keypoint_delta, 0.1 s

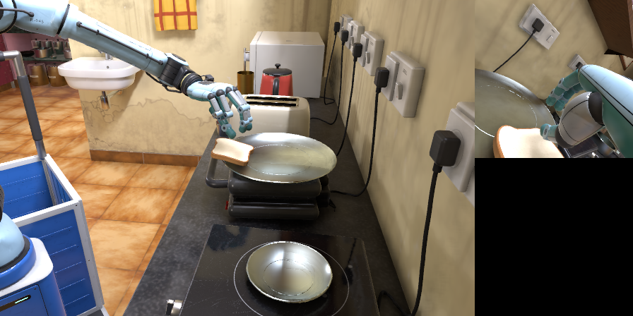R 1 354 890, 42 82 -39, 60 -57 -55, 35, tips 18 29 148, 28 82 149, 7 82 149, -12 47 79, -25 47 71. Camera 1362, 0 44 90, 100 0 0

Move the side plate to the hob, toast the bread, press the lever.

R443512521517482472502477478t500500500i500499500m500500500r500500500l500500500
